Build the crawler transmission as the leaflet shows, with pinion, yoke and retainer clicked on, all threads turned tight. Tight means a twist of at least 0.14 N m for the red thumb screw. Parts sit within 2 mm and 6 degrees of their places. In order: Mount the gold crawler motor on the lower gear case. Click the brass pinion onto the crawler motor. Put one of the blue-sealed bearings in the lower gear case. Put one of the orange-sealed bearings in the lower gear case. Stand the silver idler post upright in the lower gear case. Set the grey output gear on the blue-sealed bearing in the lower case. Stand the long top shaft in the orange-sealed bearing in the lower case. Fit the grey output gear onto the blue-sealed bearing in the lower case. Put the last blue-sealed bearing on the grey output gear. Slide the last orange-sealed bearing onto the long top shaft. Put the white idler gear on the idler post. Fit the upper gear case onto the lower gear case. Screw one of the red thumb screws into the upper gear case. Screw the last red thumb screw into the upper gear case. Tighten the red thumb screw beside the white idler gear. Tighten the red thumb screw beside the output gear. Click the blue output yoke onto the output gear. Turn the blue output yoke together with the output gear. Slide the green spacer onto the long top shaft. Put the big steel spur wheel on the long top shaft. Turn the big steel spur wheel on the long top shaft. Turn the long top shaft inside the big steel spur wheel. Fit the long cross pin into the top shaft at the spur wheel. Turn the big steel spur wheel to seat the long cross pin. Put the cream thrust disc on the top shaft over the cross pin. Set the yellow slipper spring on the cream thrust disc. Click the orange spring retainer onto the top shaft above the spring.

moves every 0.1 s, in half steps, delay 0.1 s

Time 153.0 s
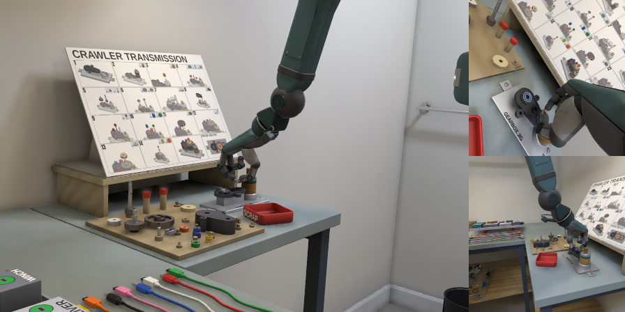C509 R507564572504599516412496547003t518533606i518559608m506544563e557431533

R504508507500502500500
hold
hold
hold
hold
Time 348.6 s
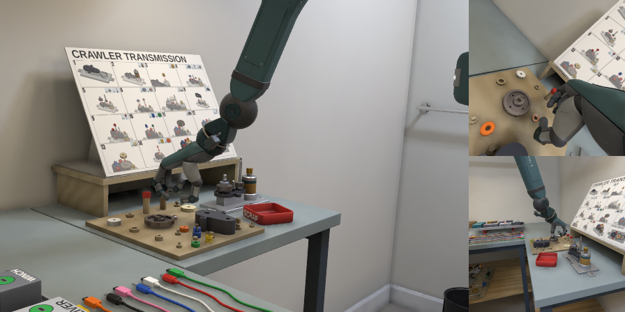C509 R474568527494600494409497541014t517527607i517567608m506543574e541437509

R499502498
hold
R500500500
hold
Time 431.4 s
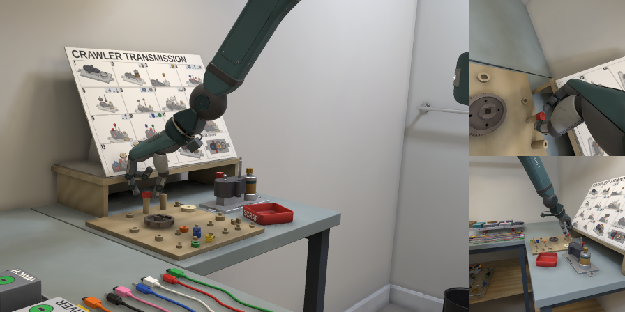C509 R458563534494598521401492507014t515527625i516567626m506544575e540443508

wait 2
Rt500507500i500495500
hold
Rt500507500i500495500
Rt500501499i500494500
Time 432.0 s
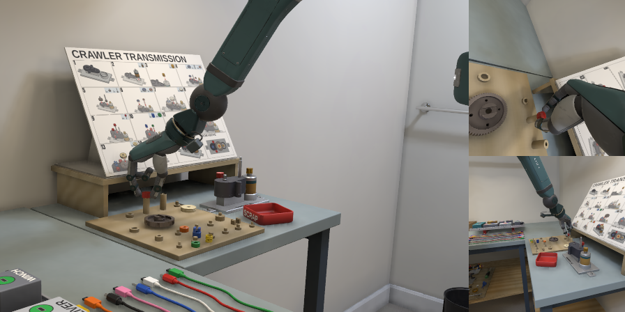C509 R458563534494598521401492507007t515531625i516562626m506544575e540442508

Ri500494500
Rt500505499i500498500
Rt501511498i501495498m500500499
Rt501516496i501491496m500500497
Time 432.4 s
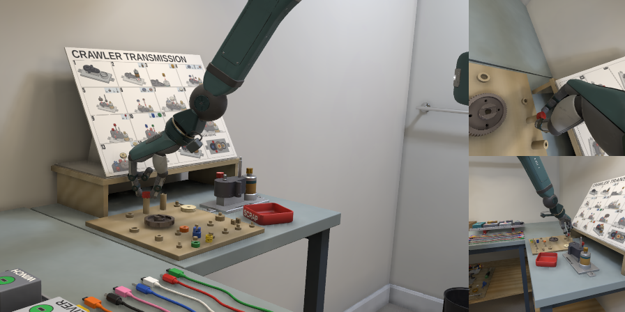C509 R458563534494598521401492507006t515531625i516560626m506544574e540442508

Rt501518495i502488495
Rt501516495m500500497
R498492501t502516495m500500497
R498480501m500500497
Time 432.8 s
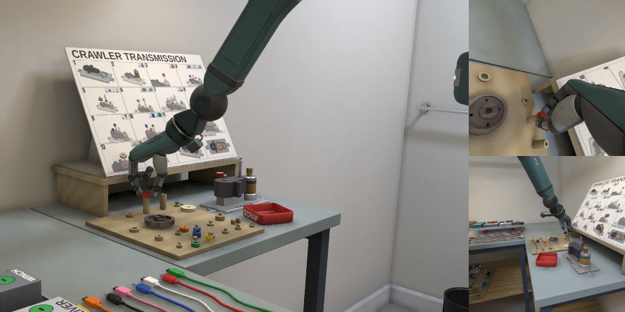C509 R458563534494598521401492507005t514532625i516559625m507544571e540442508

R498468501m500500497
R500462500
R500462500m500500497
R500466500
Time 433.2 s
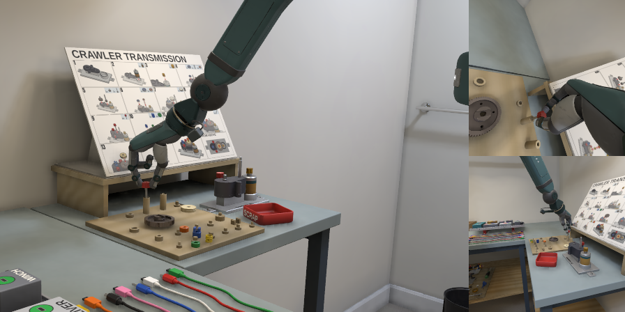C509 R458556534494598521401492507004t515533625i516560625m507544568e541436508

R500474500i502487496m500500497
hold
Rm500500497
hold
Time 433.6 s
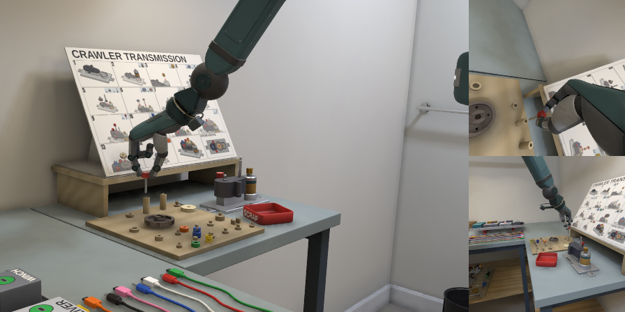C509 R458552534494598521401492507004t515533625i515560626m507544564e542434508

hold
R513486507
R526472515500502500500
R545460526500506500500
R562456535500510500500
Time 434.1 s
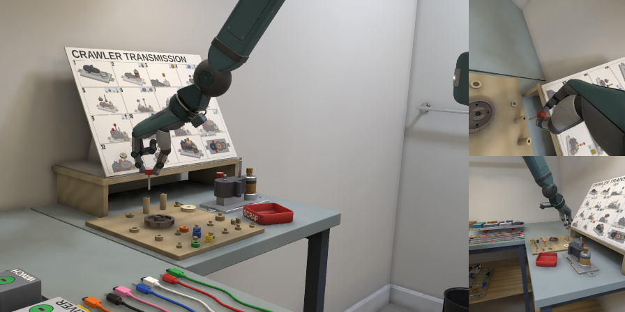C509 R461549536494597522401492508004t515533625i515560626m507544563e545428509

R575460542500512500500
R581468545500512500500
R587482549500514500500
R589492552499516498500
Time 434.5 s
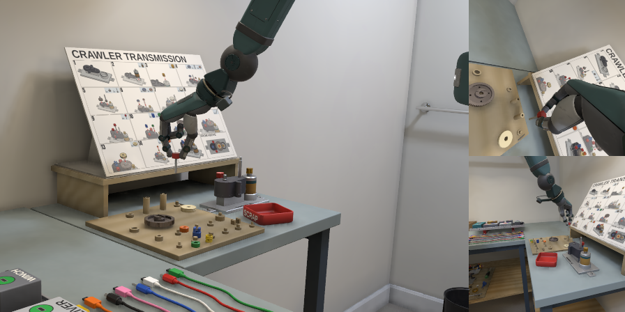C509 R477541544495597522402491516004t515533625i515560626m507544563e552416513

R589506552499516498500
R588514550500516500500
R582520547500514500500
R570522542501514497500
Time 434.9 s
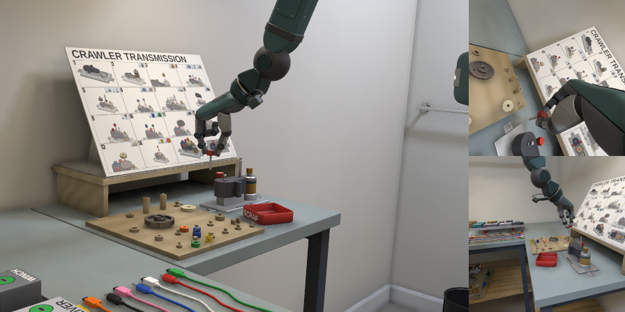C509 R495543553498597522404491528004t515533625i515560626m507544563e558413519

R554522532499510498500
R537520523500508500500
R525514516
R515508510502502499500
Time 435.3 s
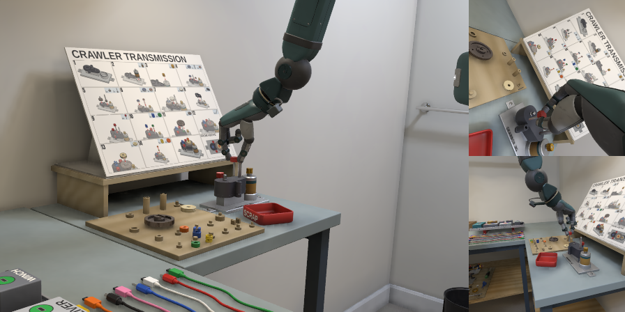C509 R505547559500598522406492534004t515533625i515560626m507544563e559415524

R507502505
hold
R501500502
hold
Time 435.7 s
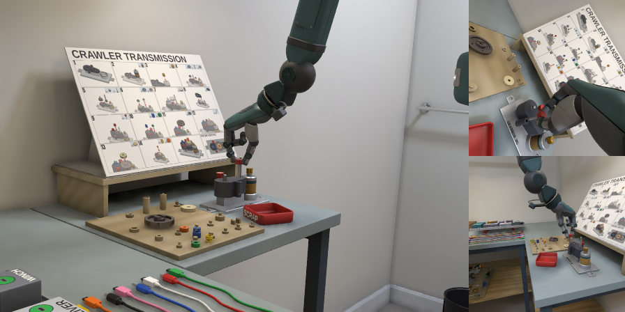C509 R506548560500597523407492535004t515533625i515560626m507544563e560415524

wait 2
R502506499
R502512499
R502516499
R500514500
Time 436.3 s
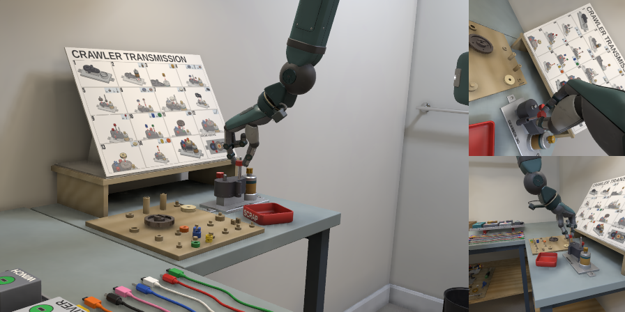C509 R507549560500597523407492535004t515533625i515560626m507544563e559417525

hold
hold
hold
R502510499
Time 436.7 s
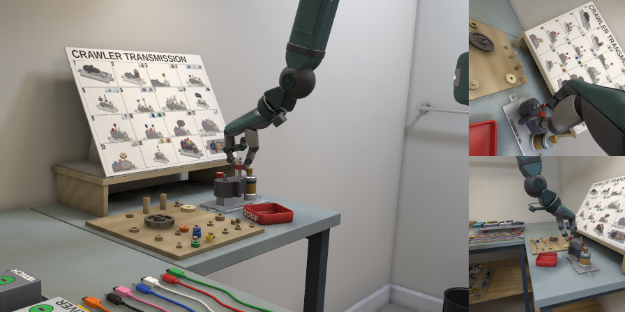C509 R507551560500597523407492535004t515533625i515560626m507544563e558418525

R500522500
R500528500
R500524500
R500518500
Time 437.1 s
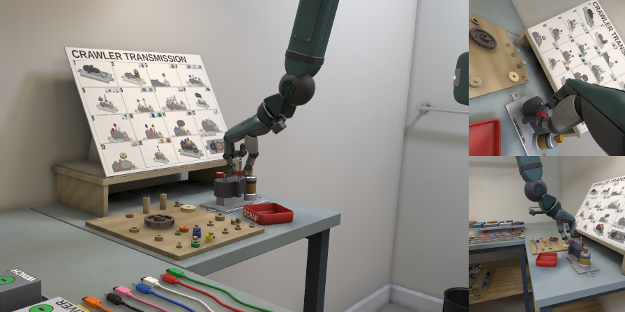C509 R507555560500597523407492535004t515533625i515560626m507544563e557422526

R500510500
R500506500
hold
R500500500t502514496i502486495m500501500
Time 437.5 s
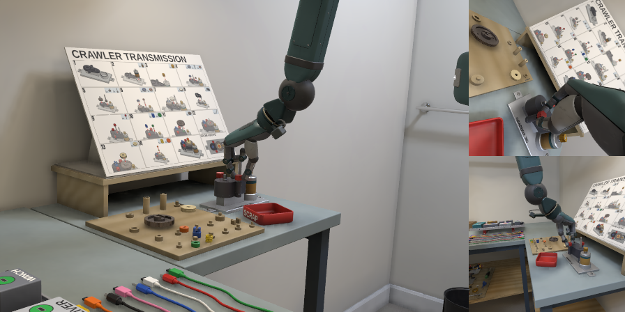C509 R507557560500597523407492535004t515533625i515560625m507544563e556423527

hold
Rt502511497i502489496
Rt501504499i501497499
Rt500499500i500501500m500499500
Rt500497500i500503500
Ri499502500
hold
R500500500498502501500m500500501
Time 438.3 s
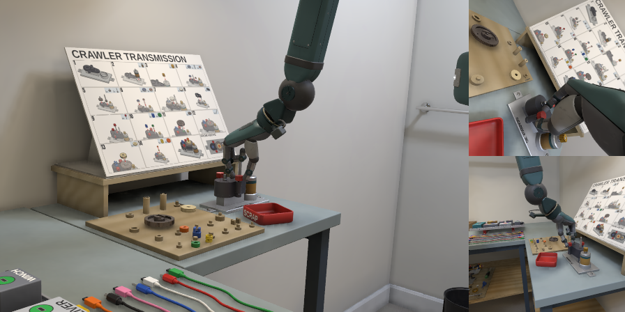C509 R507557560500597523407492535009t515530625i515563625m507544563e556423527

R503500501501504506500m500500504
R503500501502506512500t500501500
R504502500502508517500m499499507
R502500499503508519500
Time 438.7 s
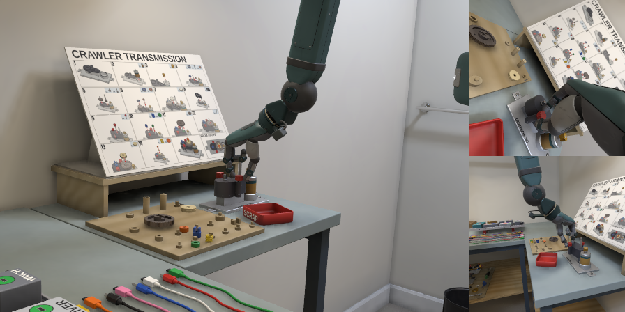C509 R507557560495597523408486538009t515530625i515563626m507544566e556424527

R504500500503508519500m500501504
R504500500504508520500m500500502
R503502501502508521500m500500502
R502502499502508521500m500500502
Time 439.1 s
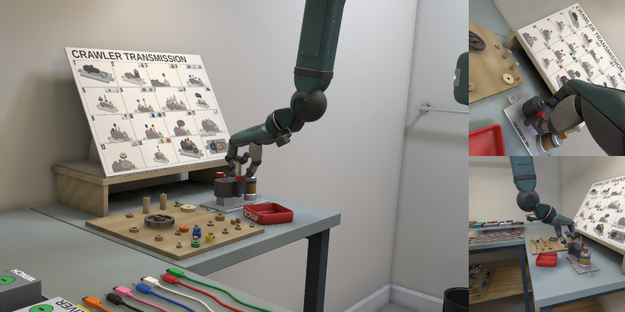C509 R507557560483595526414473542008t515530625i515563626m506543572e555428528

R502502499503506519500
R504502498502504517500
R503508485t501501499m500500501
R506512474500498504500
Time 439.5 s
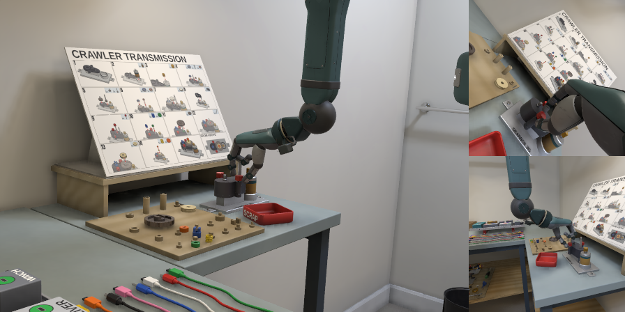C509 R507557560472592529420462545009t515530625i515564626m507544573e554432529

R511510487
R516506509500504500500i501497499
R519502524500506500500i501495499
R518500529499506498500i501493498
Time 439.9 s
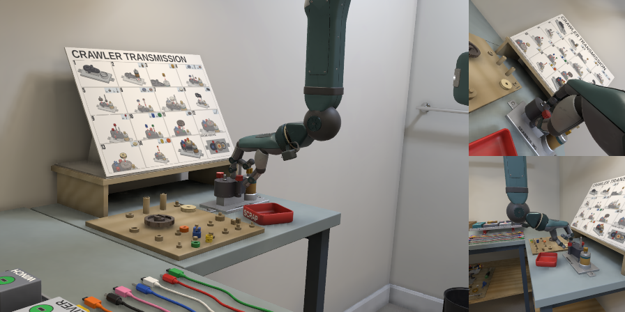C509 R509559558471591529420460545010t515531624i515569627m507543574e554433530

R499488528499504498500i500490498
R477476524i500491498
R469480505500498500500i500496499
R474492489500494500500i500501501
